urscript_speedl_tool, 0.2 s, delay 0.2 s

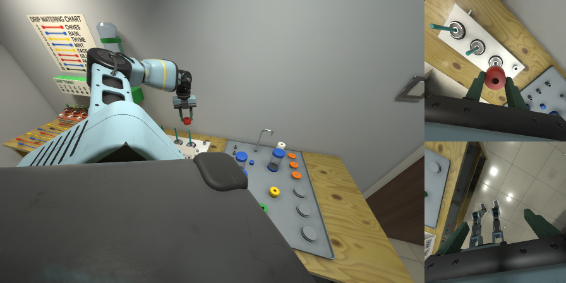R 292 260 -139, 0 100 0, 41 0 -91, 110. L -140 393 680, 0 100 0, 98 0 21, 39. Base. Head 66 39. Camera 608, 0 63 77, 100 0 0

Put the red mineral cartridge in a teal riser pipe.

speedl(in_tool([0.000, 0.000, 0.000, 0.00, 0.00, 0.00]), a=5) # right
rq_move(0) # right
speedl(in_tool([-0.035, 0.010, 0.049, 0.00, 0.00, 0.00]), a=5) # left
rq_move(177) # left
set_base([0.000, 0.000, 0.00])
set_head([0.00, 0.00])
